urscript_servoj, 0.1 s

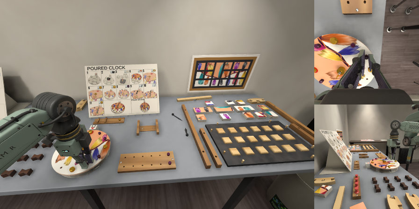R joints -103 102 74 121 -109 -98 68, 523 254 929, 0 0 -100, -100 -3 0, 9. Torso joints 614. Base. Camera 245 -2 1363, 83 -2 -55, -2 -100 0
servoj([-1.7971, 1.7740, 1.2845, 2.1088, -1.8985, -1.7079, 1.1808])
rq_move(236)
set_torso([0.614])
set_base([0.000, 0.000, 0.0000])

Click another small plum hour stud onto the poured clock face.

servoj([-1.7969, 1.7616, 1.2999, 2.1167, -1.8812, -1.6996, 1.1790])
rq_move(255)
set_base([0.000, 0.000, -0.0001])
